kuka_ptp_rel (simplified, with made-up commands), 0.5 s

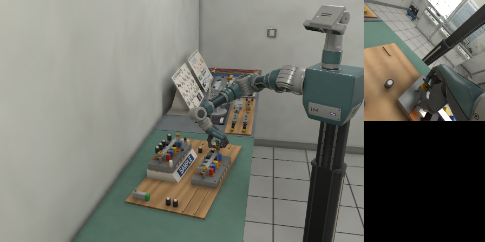R joints -53 58 38 97 90 -103 -144, 152 -481 84, 1 0 -100, -65 76 -1, 10, tips 17 30 106, 18 65 108, 6 44 73, -10 40 65, -21 39 59. Torso joints 841. Base. Camera 1580 573 959, -69 -62 -38, -67 74 -1

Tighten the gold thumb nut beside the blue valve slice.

PTP_REL {A1 1.28, A2 -18.15, A3 14.27, A4 -0.42, A5 5.33, A6 12.10, A7 39.10}
GRIP(0.0)
SET_thumb({thumb_x 0.4, thumb_y 1.1, thumb_z -0.6})
SET_index({index_x 0.6, index_y -1.8, index_z -0.6})
SET_middle({middle_x 0.0, middle_y 0.1, middle_z -4.6})
SET_ring({ring_x 0.1, ring_y -0.1, ring_z -3.6})
SET_little({little_x 0.6, little_y 1.1, little_z -3.5})
